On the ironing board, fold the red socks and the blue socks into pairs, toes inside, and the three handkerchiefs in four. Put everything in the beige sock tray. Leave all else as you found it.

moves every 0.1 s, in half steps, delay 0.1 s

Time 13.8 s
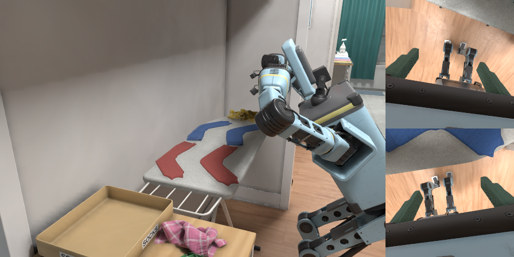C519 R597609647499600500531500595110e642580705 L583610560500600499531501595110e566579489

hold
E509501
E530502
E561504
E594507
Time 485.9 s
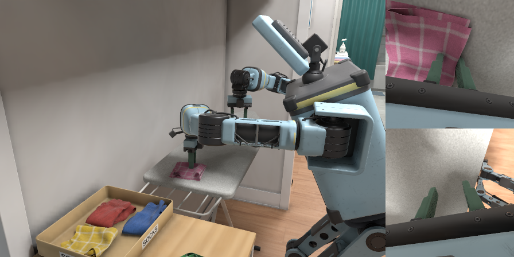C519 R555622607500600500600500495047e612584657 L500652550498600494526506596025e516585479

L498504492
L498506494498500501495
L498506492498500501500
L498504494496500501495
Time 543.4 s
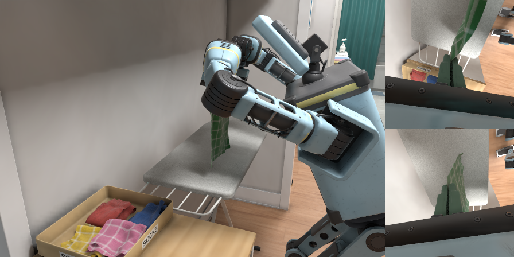C519 R538583576480598508590521461002e587550636 L517584528481598508590521462002e521550450

hold
R502502499 L502504499
R502504499 L501506497501500502500
R504508501502498499500 L503510497
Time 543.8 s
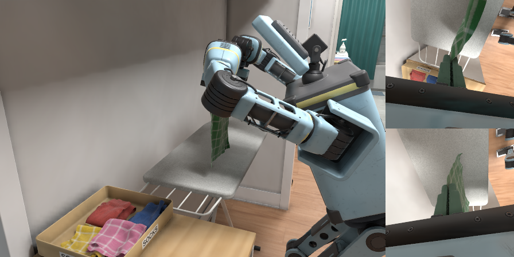C519 R538583576480598508590521461002e587550636 L517584528481598508590521462002e521550450

R504510501503498501500 L505514496
R506512500 L505518496501500502500
R506514500501500502500 L505518494
R506512500501500502500 L505518494501502502500
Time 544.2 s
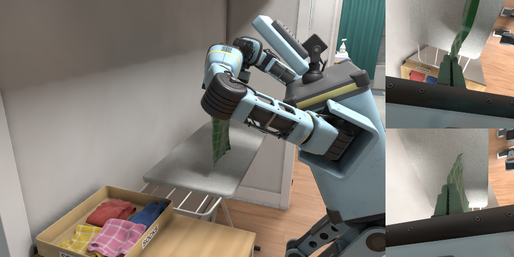C519 R539585576480597509590522462002e587551637 L518588527479597509590523462002e520552448

R506510498501500502500 L505516496501502502500
R504508499 L503512497
R503506501 L501508497
hold
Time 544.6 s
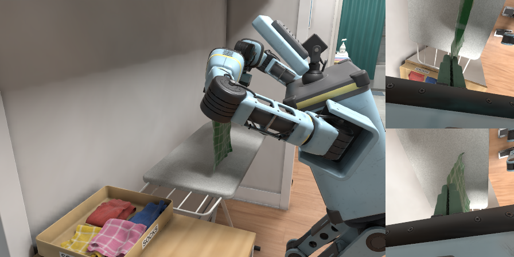C519 R540588576478597509590523462002e587552638 L519591526478597509589524462002e520553447

hold
hold
hold
hold
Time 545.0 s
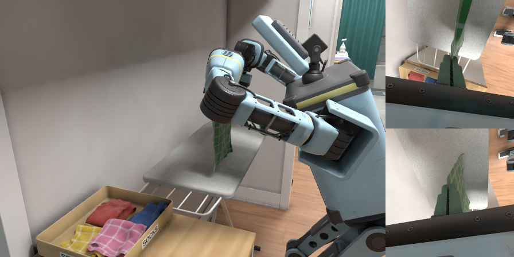C519 R540588576479597509590523462002e588552638 L519591526478597509589523462002e520554447

R500500500501500502500
hold
L502500499
hold
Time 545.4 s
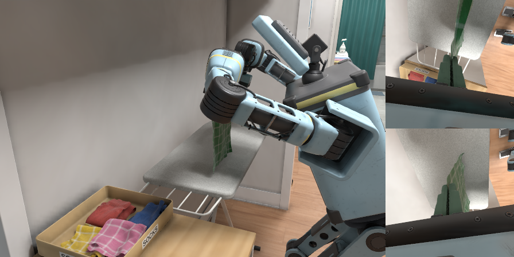C519 R540588576478597509589524462002e588552638 L519591526478597509589523462002e520554447

hold
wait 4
L498500501
R498500501 L496500501
R494500502 L494500502501500502500
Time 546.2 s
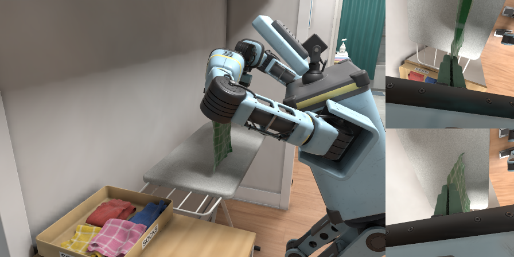C519 R540588576478597509589524462002e588552638 L519591526478597509589524462002e520554447

R490500503 L491500505
R487500506 L487500506
R482498508503500501500 L483500507
R478498509 L478498509501500502500
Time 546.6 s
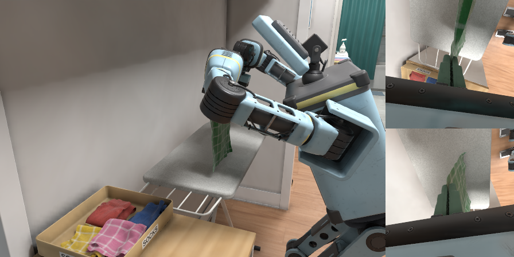C519 R539588577478597509589524462002e587553638 L517591527478597510589524462002e519554447

R472500511501500502500 L472498511
R467500515 L467498515501500504500e501496508
R461498517501500504500 L461500517
R457496518 L457498518501500504500
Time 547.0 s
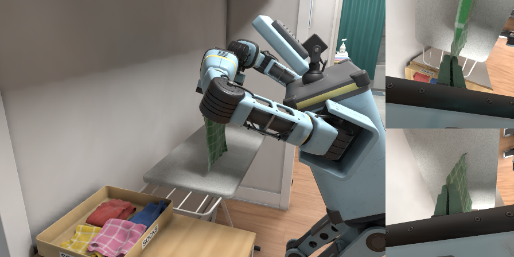C519 R532588580477597510589525462002e586554637 L511591530476597510589526462002e519554449

R454498519501500504500 L454498519
R452498520501500504500e494498494 L452498520501500504500
R450498522502498506500 L450498520502500506500
R448496521 L448498521
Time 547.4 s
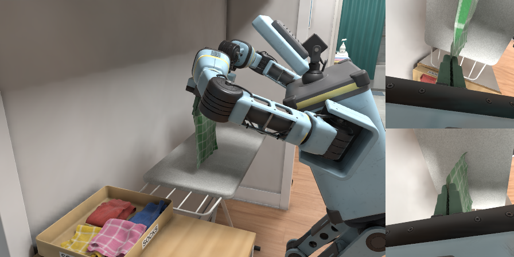C519 R522587584475596511588528462002e584554636 L501590534474596511588528462002e518555453

R448498521501500504500 L448498523503500503500
R450498520501502504500 L450498522503500503500
R454498519501500504500 L454498519501500504500e502496520
R455498518504500505500 L455498518501500504500
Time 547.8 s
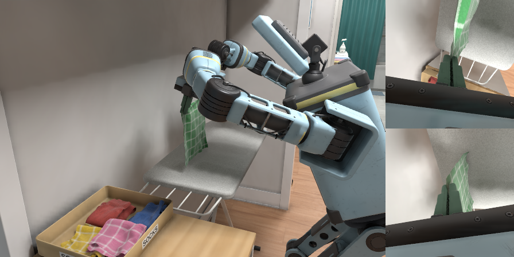C519 R511586588472595512588530463002e581555633 L490590539472595512588531463002e518556458

R461498517 L461496517501500504500
R465498515 L464500513501500504500
R471498514501500502500 L471498514501500504500
R476500510 L476498510
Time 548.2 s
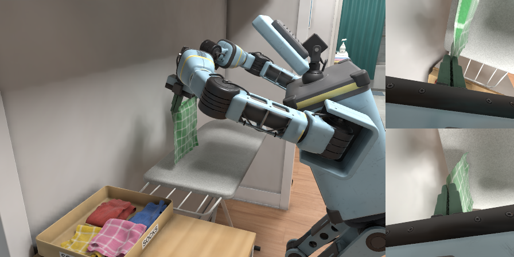C519 R503586592470594514587533463002e577555630 L482589542470595513587533463002e518556463

R482500508501500504500 L482498508501500502500
R485498505 L485500507
R490498503 L490500503
R494500502 L494500502
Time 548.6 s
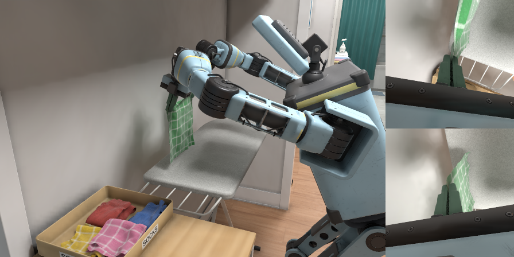C519 R497585594468594514586535463002e576556629 L476589544469594513587534463002e518557467

L496500501501500502500
hold
hold
hold
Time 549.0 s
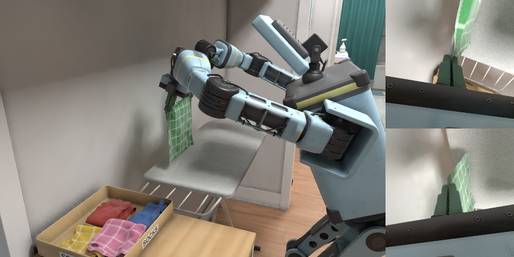C519 R497586594468594514586535463002e576556629 L475589545468594513586535463002e518557467

hold
R504504499 L506504498499500498500
R508510498499498498500 L510508497
R511512496 L511512496499500498500
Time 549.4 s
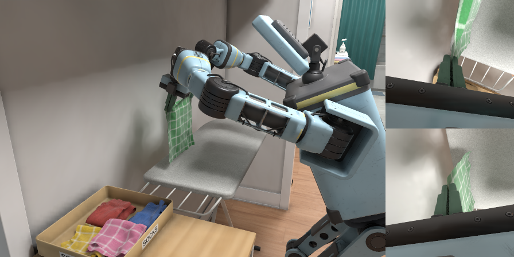C519 R497586594468594514586535463002e576556629 L476590545468594513586534463002e518557467

R513512496497500499500 L511512496
R513512496 L513512496499500496500
R513512494499500498500 L515512493
R515514493499500496500 L517514493499500496500
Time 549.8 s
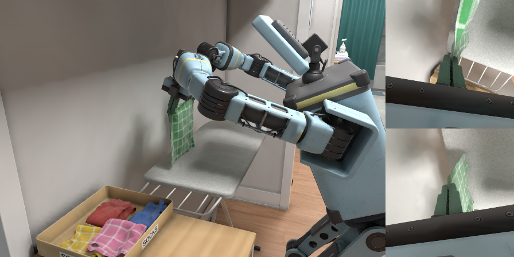C519 R500589593469594513587533463002e577557631 L479592544470594513587533463002e518558465

R517514493 L517514493
R520514491499500496500 L519516494499500496500
R523514493 L522514491499500496500
R524516490497500497500 L524514490497500497500e500498487
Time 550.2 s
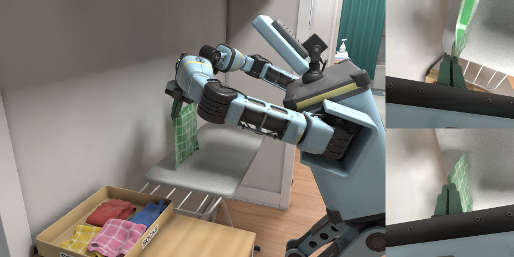C519 R503591592471595512587531463002e578559632 L482595542472595512588531463002e517560463

R525516488496500495500 L526516490496500495500
R528516489498500494500 L530518488498500494500
R530518488498498494500 L529518486498500494500
R529520486498500494500e509502510 L529520486498500494500
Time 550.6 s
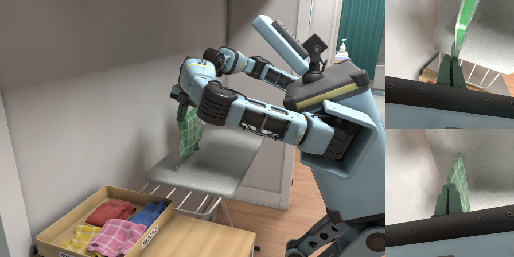C519 R508595590474596510588528462002e579560634 L488598540475596510589527463002e517560460

R529522486498500494500 L532524488498500494500
R532526488498500494500 L532526488498500494500
R534528487498500494500 L532528488498500494500
R534528487498500494500 L531530486496500495500
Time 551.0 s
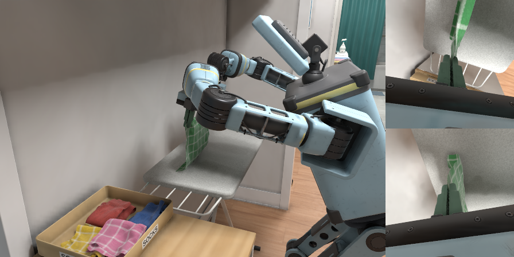C519 R516600586479597509590523462002e581562636 L495604537479597509590523463002e516563456

R531530486496500495500 L533530485496500493500
R531532486496500495500 L534532487498502492500
R531532486498500494500 L532532488498500494500e498510488
R531532486498500494500 L531532486498500494500e499508490
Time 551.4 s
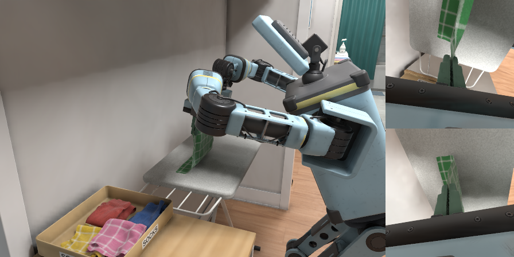C519 R523607583482598507590519462002e582565639 L503611534483598507591518462002e515566453

R532532488498500492500 L531532486498500492500e498512488
R530532488498498492500 L529532486496500493500
R528532489496498493500 L528530489496500493500
R526532490496500493500 L526532490498500492500
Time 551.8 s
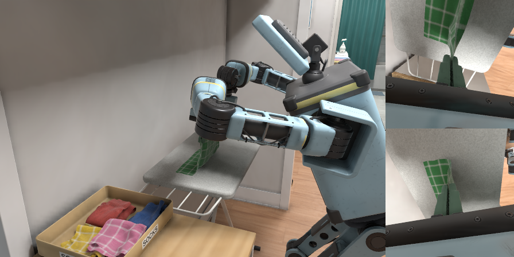C519 R530614580487599505591514462002e583568640 L509618531488599505591513462002e515568451

R526530490498500494500 L526530490498500494500
R524528488498500494500 L524528490498500494500
R524528488498500494500 L524526490498500494500
R522526491498500494500 L522524491498500494500
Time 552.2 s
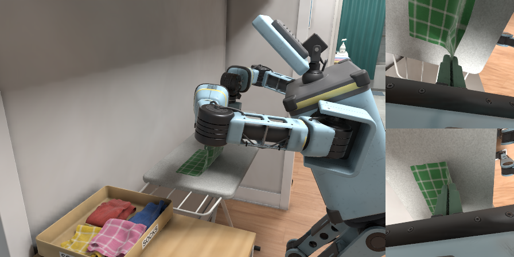C519 R536621578492600503592509462002e583571641 L515624528492600503592508462002e514572450

R520524491 L520522491498500494500
R520522491499500496500e504502505 L518520492
R518520492499500496500e504502505 L517518493497500497500
R517516493499500496500 L515516493497500497500
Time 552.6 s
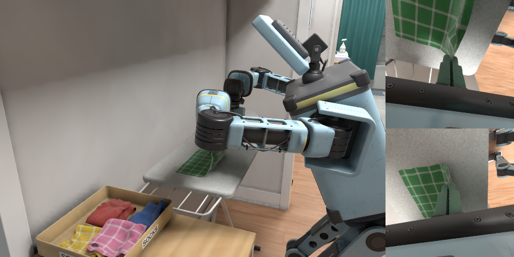C519 R540626576494600502592506461002e583573642 L519629527496600502592505462002e514575449

R517516493497500497500 L515516493499500496500
R515518495497500497500 L513516494
R513514496499500496500 L511512496499500498500
R513512494 L511512496
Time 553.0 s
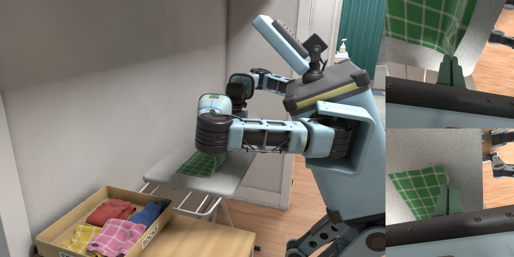C519 R544631575497600500592503461002e584575642 L523633525498600501592502462002e514577448

R511512494499500498500 L511512494499500496500
R511512494499500498500 L509510495
R510510497499500498500 L508508498499502498500
R506506498 L506506498e500494500
